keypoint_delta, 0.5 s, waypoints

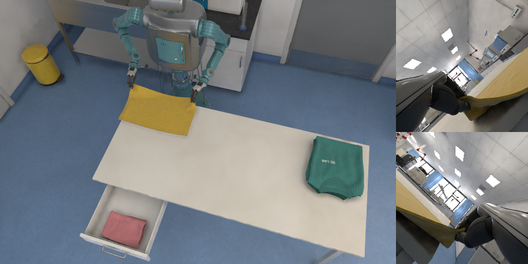R -518 1794 1474, -11 69 -71, -10 -72 -68, 0, tips 14 42 124, 22 50 126, 5 44 122. L -88 1793 1340, -30 70 -65, 30 72 63, 0, tips 15 -39 125, 21 -50 126, 4 -49 125. Base. Camera 2678, -3 85 52, 100 3 0

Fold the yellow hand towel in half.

R500500500500503503499497497t505532483i496475487m500496498 L497495500495499501495499502t505462480i497525487m501510494
